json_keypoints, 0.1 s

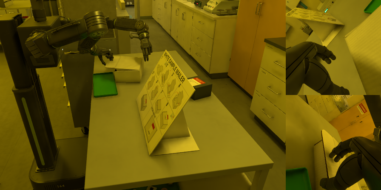R 390 28 98, 38 3 -92, 66 70 29, 44, tips 13 11 104, 21 67 105, 5 68 106, -9 34 55, -18 33 50. L 622 -6 116, 11 -12 -99, 5 99 -11, 63, tips 12 -1 105, 20 -77 105, 5 -77 105, -8 -33 55, -18 -33 50. Base. Camera 404 -1365 621, 12 86 -49, 99 -15 -2
{"right": {"points": [344.8, 23.9, 208.6, 369.3, 5.3, 88.2, 411.2, 49.9, 106.9], "thumb": [12.7, 11.1, 104.2], "index": [20.6, 67.5, 105.4], "middle": [5.0, 67.8, 105.6], "ring": [-8.5, 33.7, 55.5], "little": [-18.2, 33.0, 49.9]}, "left": {"points": [608.9, 8.5, 234.6, 623.7, 35.6, 111.4, 619.5, -47.1, 120.9], "thumb": [12.4, -1.4, 104.7], "index": [19.8, -77.3, 105.3], "middle": [5.0, -77.3, 105.1], "ring": [-8.4, -33.4, 54.9], "little": [-18.0, -32.6, 49.8]}, "base": [0.0, 0.0, 0.000]}

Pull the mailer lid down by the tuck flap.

{"right": {"points": [344.8, 23.9, 208.3, 369.5, 5.5, 88.1, 410.8, 49.5, 106.4], "thumb": [12.9, 11.0, 104.1], "index": [19.6, 66.5, 105.4], "little": [-17.5, 33.0, 49.5]}, "left": {"points": [606.6, -13.4, 230.8, 629.2, 16.3, 109.3, 614.6, -65.7, 115.3], "thumb": [12.6, -1.0, 104.5], "index": [19.7, -77.4, 105.3], "ring": [-8.5, -33.5, 54.4], "little": [-17.3, -32.6, 49.2]}, "base": [0.0, -0.1, 0.000]}
